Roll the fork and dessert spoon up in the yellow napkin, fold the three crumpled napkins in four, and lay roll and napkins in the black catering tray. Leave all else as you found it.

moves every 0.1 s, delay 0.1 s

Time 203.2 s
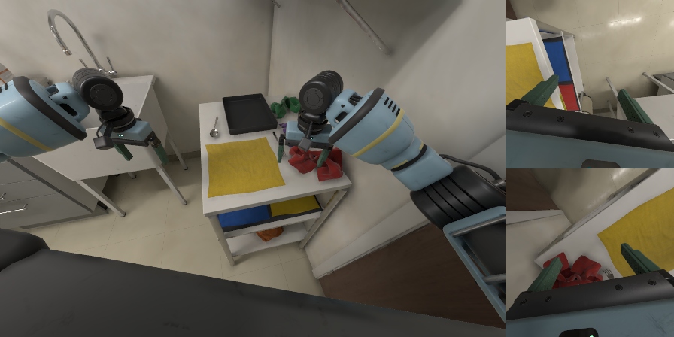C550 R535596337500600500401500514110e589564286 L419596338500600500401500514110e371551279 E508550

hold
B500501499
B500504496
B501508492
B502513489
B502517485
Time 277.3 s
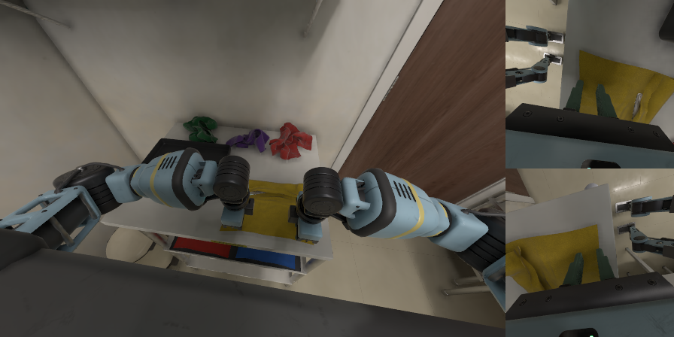C550 R533624294500600500485500401025e607576271 L489624301500600500515500599025e413578300 E508550

R499507498 L500508498
R499506499 L500507498
R500505499 L500505498
R500503499 L500503499
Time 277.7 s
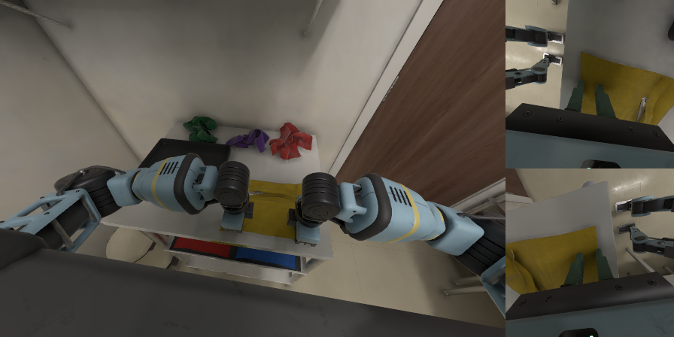C550 R533627294500600500484500401022e607578271 L489627300500600500515500599022e413580299 E508550

R500502499
hold
L500500500
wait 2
R500501500 L500501500
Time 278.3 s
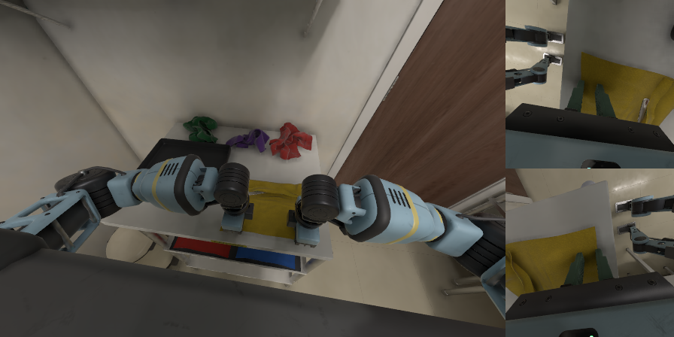C550 R533628293500600500484500401022e607578270 L489628300500600500515500599022e413580299 E508550

R500502500 L500503500
R500503500 L500503500
R500503500 L500503500
R500503500500500501497 L500503500
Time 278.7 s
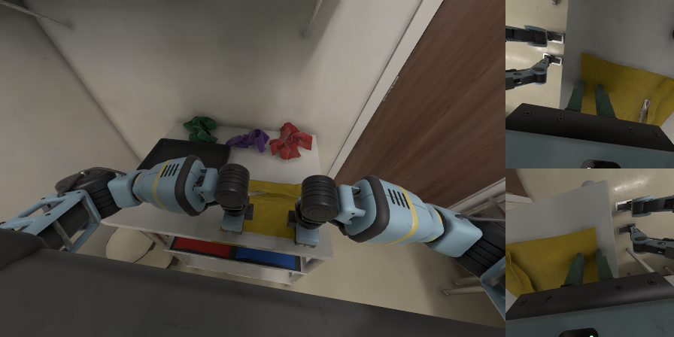C550 R533628293500600500484500401022e607579270 L489629300500600500515500599022e413580299 E508550

R500504500500500500496 L500504500500500500497
R500503500500500500500 L500504500500500500496
R501503500500500500503
L500503501500500500503
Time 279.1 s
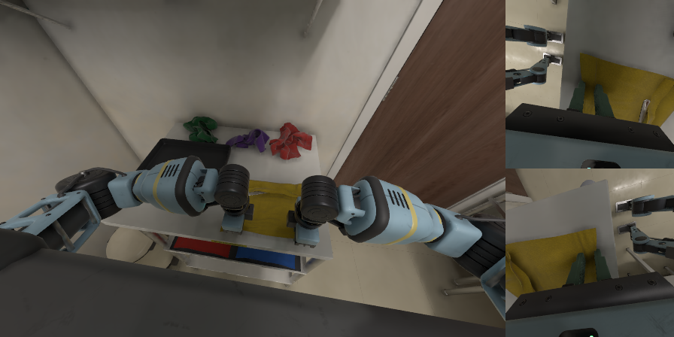C550 R533628294500600500484500401018e607579270 L489629300500600500515500599018e413581299 E508550

hold
R500503500
L499503500
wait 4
R500503500500500500493 L500503500500500500494
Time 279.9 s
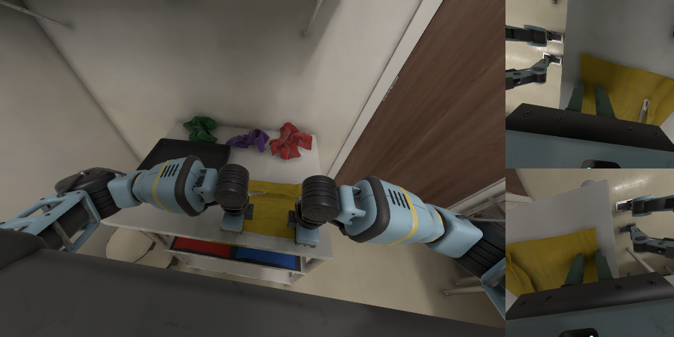C550 R533628293500600500484500401021e607579270 L489629300500600500515500599021e413580299 E508550

R500503501 L500503501
R501503502500500500491 L500503502500500500493
hold
R501502502499500500497 L500503502500500501497
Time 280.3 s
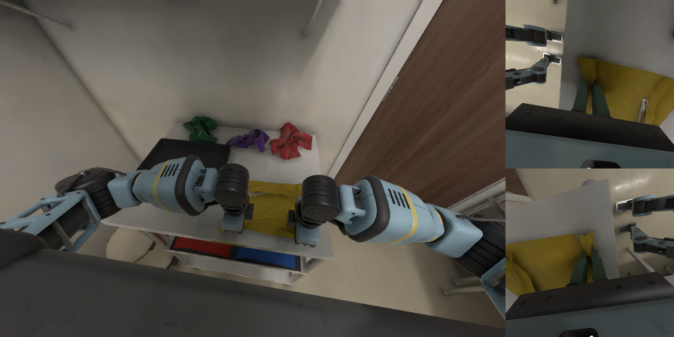C550 R533628294500600501484501401010e607579270 L489629300500600500515500599010e413580299 E508550

R501503502 L500502503
R501503503 L500503503
hold
R501503502500500500495 L500503502501500500495
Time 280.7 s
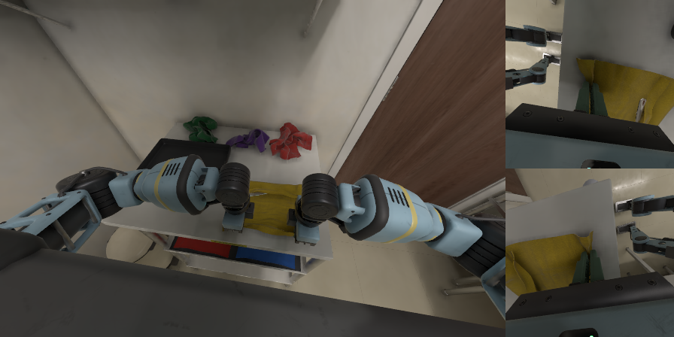C550 R533628295500600500485500401004e607579270 L490629301500600500515500599005e413580299 E508550

R501503502 L500503503
R501503502 L499503502500500500500
hold
L499502501
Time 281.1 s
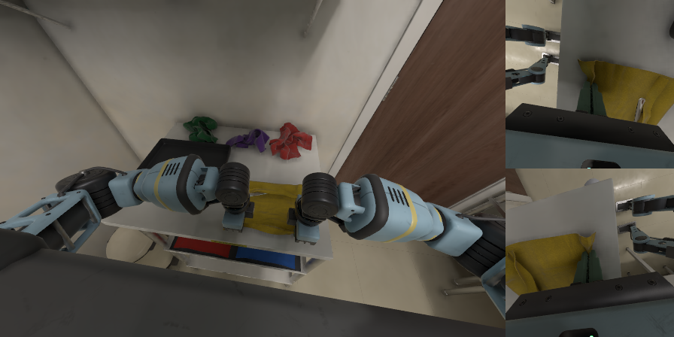C550 R533628295500600500485500401001e607579270 L490629301500600500515500599002e413580299 E508550

hold
L499503501
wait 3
R501499502 L499500502
R501496502 L500496503
R501491503 L500490504
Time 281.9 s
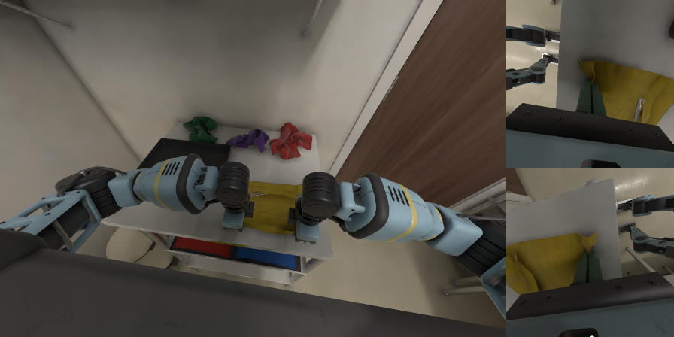C550 R533628295500600500485500401001e607578270 L490629302500600500515500599002e413580299 E508550

R501486504 L500485504
R501483506 L500482505
R501482508500500499500 L501482508
R502483509 L501482510
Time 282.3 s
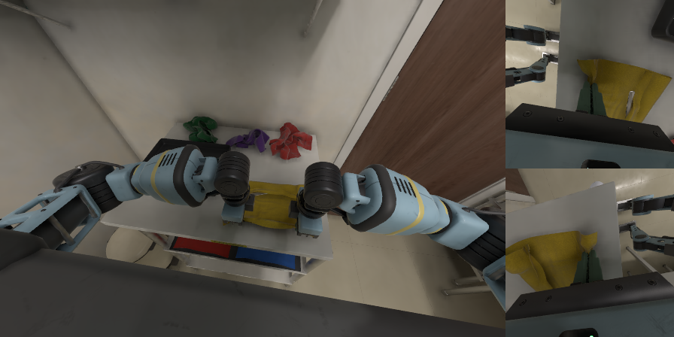C550 R533622297500600500485500401001e607576272 L490622304500600500515500599002e414577301 E508550

R502483510 L501482510
R502483511499500500500 L501482511499500501500e503482508
R502483512 L502483512498500501500e503476510
R502483513498500500500 L502483514498500500500e503480508
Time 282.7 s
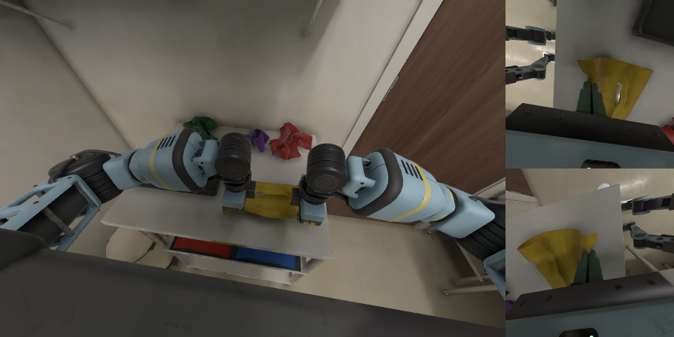C550 R534614302500600499485499401001e606572274 L491614309499600499515501599002e415572304 E508550

R503484515e499483508 L502484514498500500500
R503485517498500500500e500477508 L502485515498500500500
R503488517e498481507 L502487517498500501500
R503492517498500500500 L502491518498500501500
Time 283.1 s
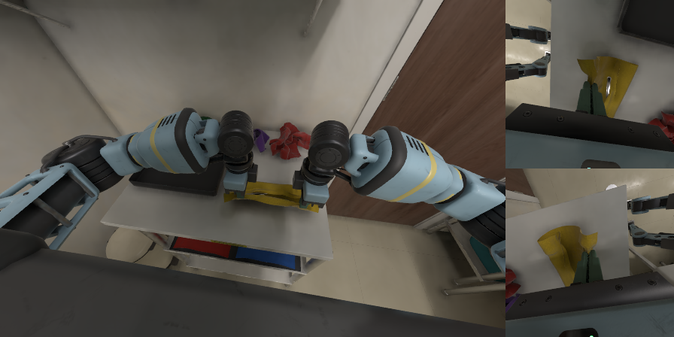C550 R535608308500600497485497401001e605565278 L491608314500600496515504599002e417565306 E508550

R503495518498500501500 L502495517498500500500e506489504
R504495519498500501500 L503496519498500500500e505484505
R504496520498500500500 L503496520498499501500e508487505
R504497521498500500500 L503497521498499501500e510493503
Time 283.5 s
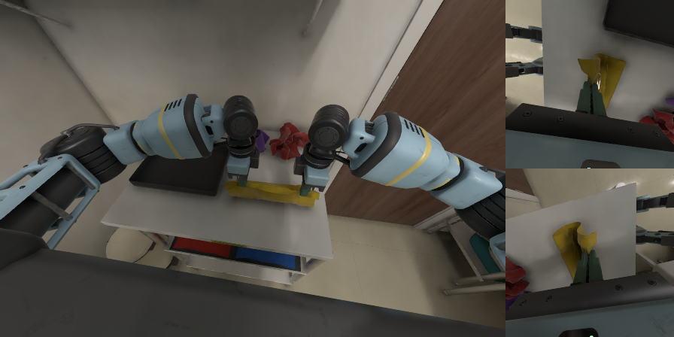C550 R537604317499600493485493401001e604561280 L493604323499600492515508599002e419560308 E508550

R504498521498500500500 L502498521498500500500
R504498521498501500500 L502498521498501500500
R504500520497500500500 L502500520498500501500
R504501519498500500500 L503501519498500501500
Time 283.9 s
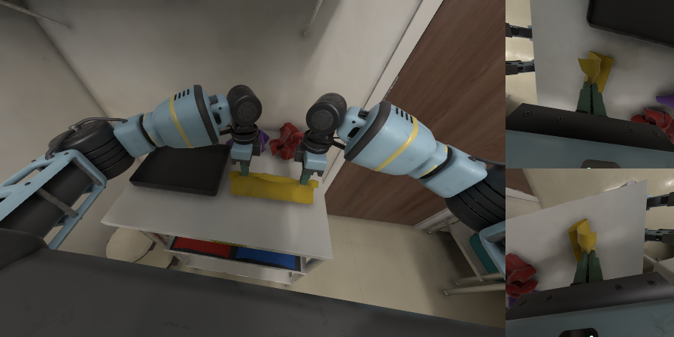C550 R538604326498599489485489402001e599560283 L494604333498599489515511598002e424558309 E508550

R503503518498500500500 L502503518497500501500
R503506517498500500500 L502506518497500501500
R504508516497500500500 L502509518498500501500
R504511515497500500500 L502512517498500501500
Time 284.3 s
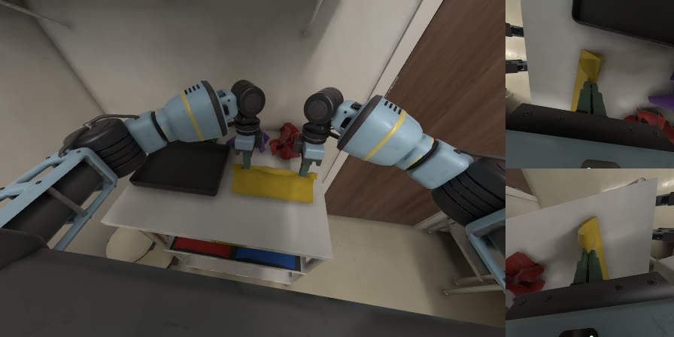C550 R539605333497599485485485402001e594559285 L496605341497599484515516598002e430557310 E508550

R503513515498500500500 L502514516498500501500
R503514513498500499500 L501515514498500501500
R503512511498500499500 L501514512498500500500
R502510508 L500511509
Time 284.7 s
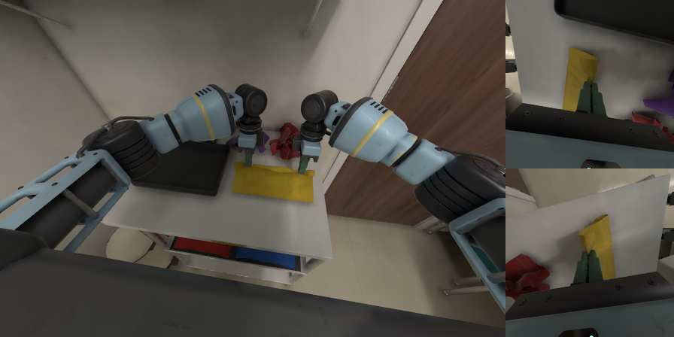C550 R540610339497598481485481403001e589560287 L497611347497598481515520597002e437558310 E508550

R502508505499500500500 L500508507499500501500
L500505503
L499502501
hold
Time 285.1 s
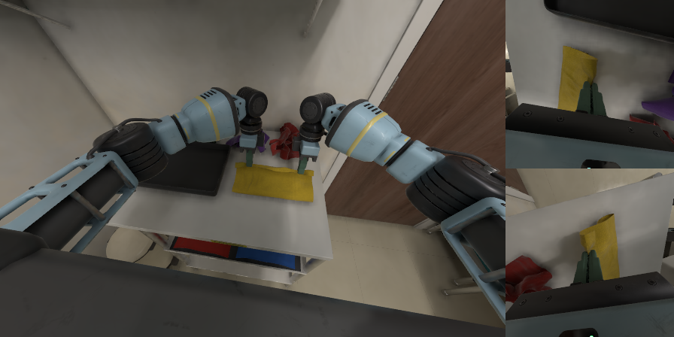C550 R540612341497598480485479403001e586560288 L497614349497598479515521597002e441559310 E508550

hold
R501501500
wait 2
R501501501 L499502502
R501502502 L499503503
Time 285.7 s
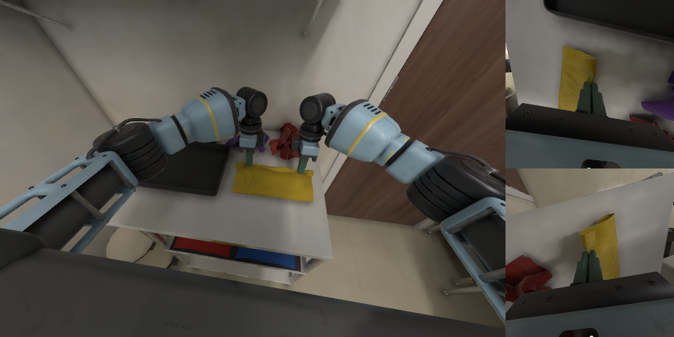C550 R540613342497598480485479403001e586560288 L497614350497598479515521597002e441559310 E508550

R502504504 L500504505
R502505505 L500505507
R502507506 L500507508
R502508507 L500508509501500500500
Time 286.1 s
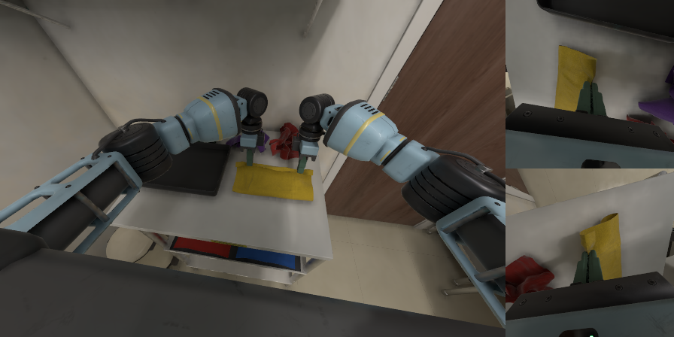C550 R540614343497598479485479403001e584561289 L497615352497598479515521597002e444559310 E508550

R502509507 L500508508
R502509507 L500508508
R502509506501500499500 L500509508
R502510506 L500510507501500501500
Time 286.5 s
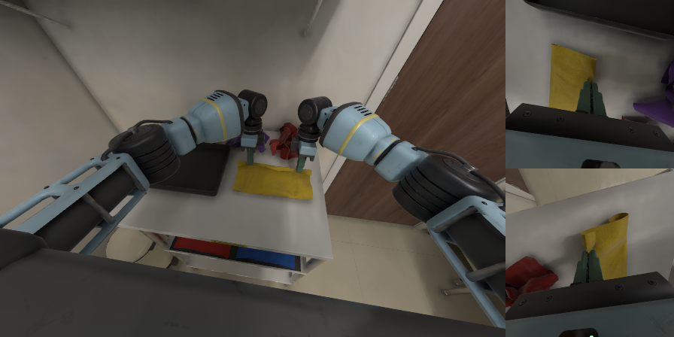C550 R541618347497598480485479403001e580561289 L498619356497598479515521597002e448559309 E508550

R502511506501500499500 L500510506502500501500
R502511505502500499500 L500510506502500500500
R502510504 L500510506502500500500
R502509504501500499500 L500509504
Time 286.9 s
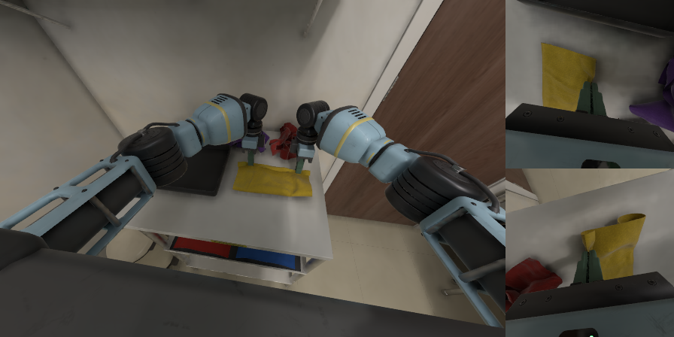C550 R541622349497598482485481403001e578562290 L498622358497598482515519597002e452560308 E508550

R502508503501500499500 L499507503
R501506502 L499505503501500500500
hold
hold
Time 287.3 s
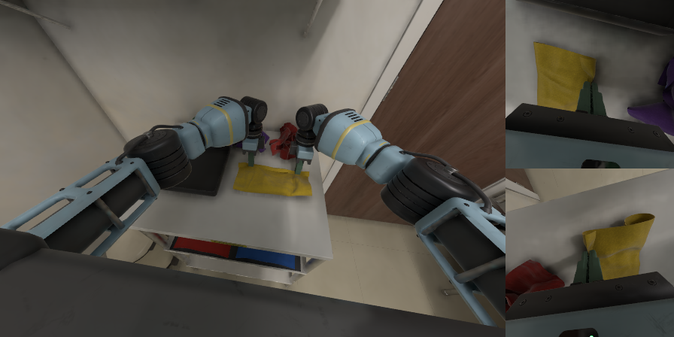C550 R541624350497598483485482403001e576563290 L499625360498598483515517597002e454561308 E508550

hold
R502503500501500499500 L499503500501500501500
R502505500502500499500 L499505500502500500500
R501506499503500499500 L499506500503500500500
R501506499 L498505501
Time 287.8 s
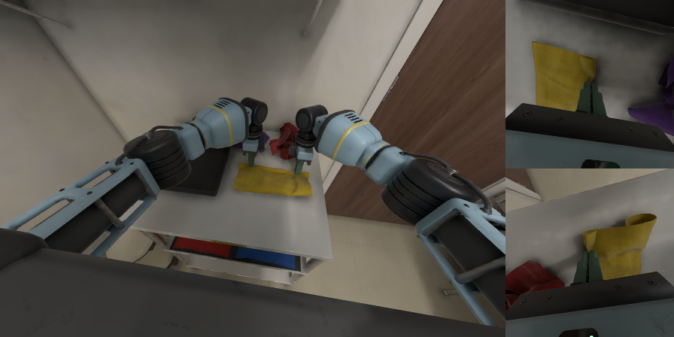C550 R541625350498599484485484402001e576564290 L499626360498599484515516598002e453562308 E508550

L499504500
hold
L499501500501500501500
R501501500
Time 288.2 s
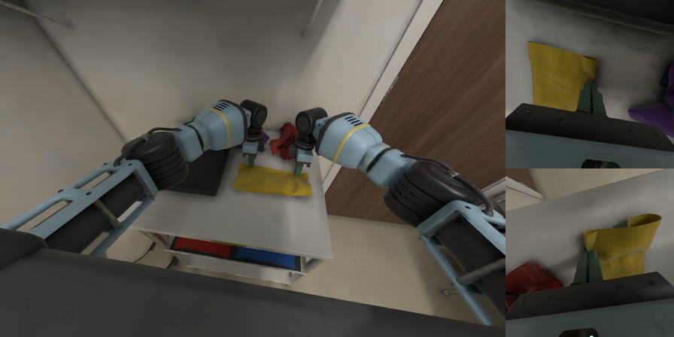C550 R541627350498599486485486402001e578565289 L499627360498599486515514598002e452563308 E508550

L498501500
R501501500501500500510 L498501500500500500510
R501501500501500500508 L498501500500500500508
hold
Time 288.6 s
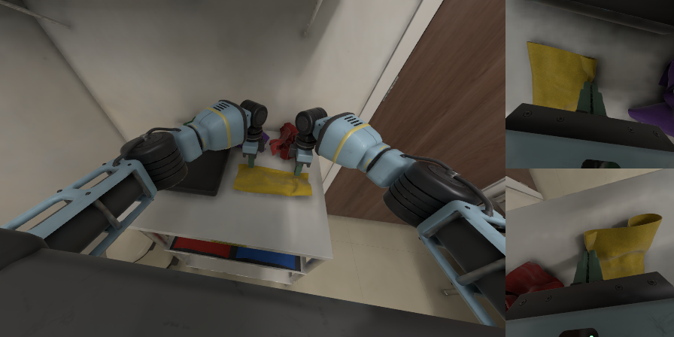C550 R542627350498599486485486402003e578565289 L499627360498599487515514598007e452563308 E508550

hold
R500500499500500500511 L501500500500500500511
hold
R500500500
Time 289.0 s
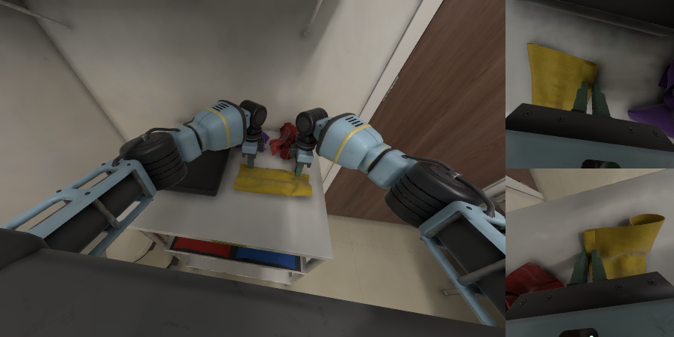C550 R542627350498599487485487402009e579565289 L498627360498599487515514598016e451563308 E508550

hold
hold
hold
hold
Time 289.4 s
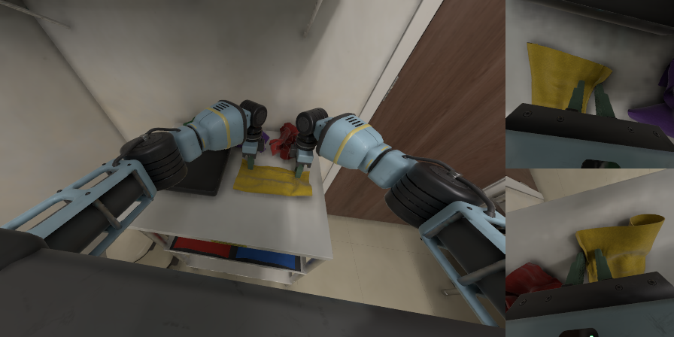C550 R542627350498599487485487402020e579565289 L499627360498599487515514598020e452563308 E508550

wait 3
R500496500 L499496500
R500490501501500499500 L500492500501500500500
R501484501502500499500 L500486501502500500500
R503481501503500500500e512489500 L500483501503500500504e488491504
R505480501503500500500 L501482500504499499500e486490505
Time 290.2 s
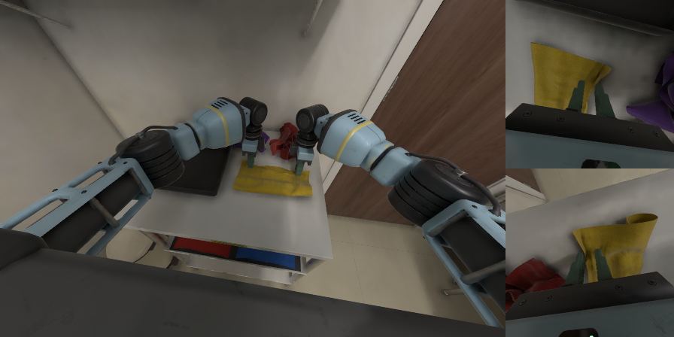C550 R542623350499599488485488402020e580564289 L499624360498599488515512598020e450562309 E508550

R506481500503500500503 L501484499504500499508
R510484499504500501500 L503487496503500499500
R515488498504500502500 L506489492503500499510
R521491496504501503500 L511491485503500500500
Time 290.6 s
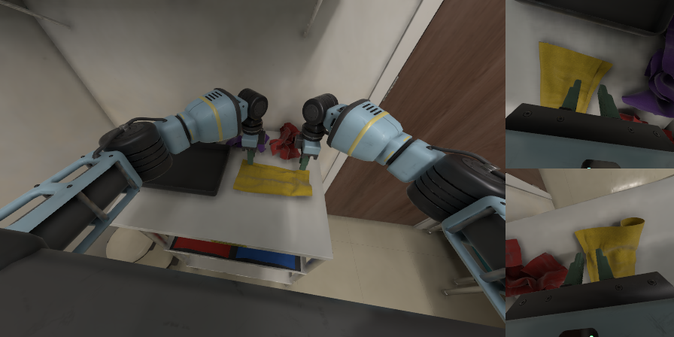C550 R545615351498600494485494401023e587560288 L499617359499600494515506599032e444558310 E508550

R524492495503501504503 L514493480503500500508
R524494496503500504500 L516496479503500499500
R521495497504500503500 L515498479502500499505
R518497497504500503500 L515500480501500500500
